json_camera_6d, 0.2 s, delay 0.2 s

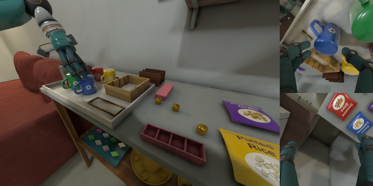R 425 -3 -56, 0 89 46, -12 -46 88, 126, tips 0 -75 146, 12 74 147, -12 74 147. L -219 -74 368, 43 84 34, -24 -26 94, 66, tips 0 42 145, 12 -41 146, -12 -41 146. Base. Head 44 28. Camera 193, 0 -88 -47
{"right": {"position": [0.425, -0.003, -0.056], "rotation": [-0.993, 0.050, -0.104, -0.115, -0.459, 0.881], "gripper": 0.126, "thumb": [0.000, -0.075, 0.146], "index": [0.012, 0.074, 0.147], "middle": [-0.012, 0.074, 0.147]}, "left": {"position": [-0.219, -0.074, 0.368], "rotation": [-0.873, 0.481, -0.088, -0.238, -0.260, 0.936], "gripper": 0.066, "thumb": [0.000, 0.042, 0.145], "index": [0.012, -0.041, 0.146], "middle": [-0.012, -0.041, 0.146]}, "base": [0.000, 0.000, 0.000], "head": [0.767, 0.489]}

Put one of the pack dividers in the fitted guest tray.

{"right": {"position": [0.425, -0.003, -0.056], "rotation": [-0.993, 0.050, -0.104, -0.115, -0.458, 0.881], "gripper": 0.126, "thumb": [0.000, -0.075, 0.146], "index": [0.012, 0.074, 0.147], "middle": [-0.012, 0.074, 0.147]}, "left": {"position": [-0.221, -0.084, 0.362], "rotation": [-0.872, 0.481, -0.089, -0.238, -0.258, 0.936], "gripper": 0.068, "thumb": [0.000, 0.043, 0.145], "index": [0.012, -0.042, 0.146], "middle": [-0.012, -0.041, 0.146]}, "base": [0.000, 0.000, 0.000], "head": [0.766, 0.489]}
